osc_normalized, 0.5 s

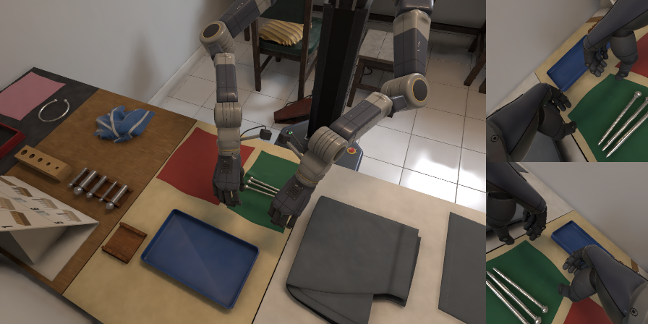R 714 -64 62, -1 12 -99, 98 22 2, 30, tips 15 25 124, 21 69 125, 4 70 125, -12 70 122, -28 72 109. L 713 67 64, -1 -10 -100, -96 30 -2, 30, tips 15 -25 125, 21 -69 125, 4 -69 125, -12 -70 122, -28 -72 109. Base. Camera 1055 191 800, -49 -33 -81, -44 89 -9

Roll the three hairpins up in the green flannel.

[0.074, -0.035, -0.005, -0.011, -0.015, 0.025, 0.39, 0.000, 0.000, 0.000, 0.000, 0.000, 0.000, 0.000, 0.000, 0.000, 0.000, 0.000, 0.000, 0.000, 0.000, 0.000, 0.093, -0.081, -0.019, -0.010, 0.003, -0.014, 0.38, 0.000, 0.000, 0.000, 0.000, 0.000, 0.000, 0.000, 0.000, 0.000, 0.000, 0.000, 0.000, 0.000, 0.000, 0.000, 0.000, 0.000, 0.000]
